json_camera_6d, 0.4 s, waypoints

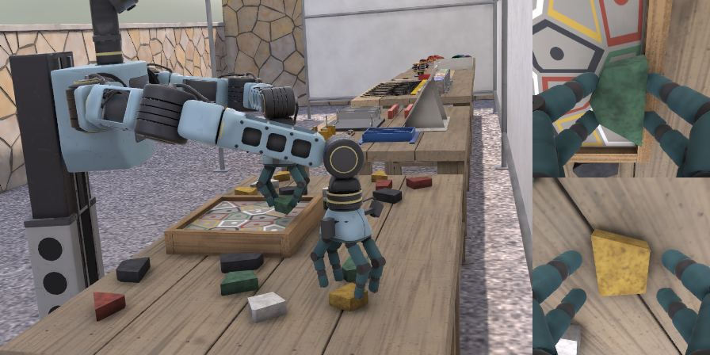R 141 179 1139, 7 98 21, 66 12 -74, 62, tips 19 -38 131, 19 40 131, -19 40 131, -19 -40 131. L 42 49 1517, 7 97 21, 95 0 -31, 34, tips 19 25 131, 19 -25 131, -19 -26 131, -19 26 131. Base. Camera 464, -7 -98 -21
{"right": {"position": [0.141, 0.179, 1.139], "rotation": [0.750, -0.190, 0.633, 0.658, 0.115, -0.745], "gripper": 0.062, "thumb": [0.019, -0.038, 0.131], "index": [0.019, 0.040, 0.131], "middle": [-0.019, 0.040, 0.131], "ring": [-0.019, -0.040, 0.131]}, "left": {"position": [0.042, 0.049, 1.517], "rotation": [0.304, -0.227, 0.925, 0.950, -0.003, -0.313], "gripper": 0.034, "thumb": [0.019, 0.025, 0.131], "index": [0.019, -0.025, 0.131], "middle": [-0.019, -0.026, 0.131], "ring": [-0.019, 0.026, 0.131]}, "base": [0.000, 0.000, 0.000]}

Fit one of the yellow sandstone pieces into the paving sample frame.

{"right": {"position": [0.143, 0.194, 1.142], "rotation": [0.745, -0.194, 0.639, 0.663, 0.109, -0.740], "gripper": 0.049, "thumb": [0.019, -0.032, 0.131], "index": [0.019, 0.034, 0.131], "middle": [-0.019, 0.034, 0.131], "ring": [-0.019, -0.034, 0.131]}, "left": {"position": [0.045, 0.073, 1.523], "rotation": [0.313, -0.227, 0.922, 0.947, 0.006, -0.320], "gripper": 0.019, "thumb": [0.019, 0.022, 0.131], "index": [0.019, -0.019, 0.130], "middle": [-0.019, -0.020, 0.130], "ring": [-0.019, 0.020, 0.130]}, "base": [0.000, 0.000, 0.000]}
